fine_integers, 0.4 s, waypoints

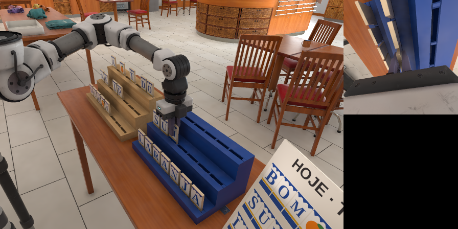R 649 -189 131, 0 0 -100, 100 0 0, 7. Base. Camera 269 -709 592, 49 69 -52, 82 -57 2
64865,-18945,13113,-22220,-22205,-88,725,0,0,0

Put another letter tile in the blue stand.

64852,-18959,12152,-22181,-22205,-8,2625,53,-38,-5
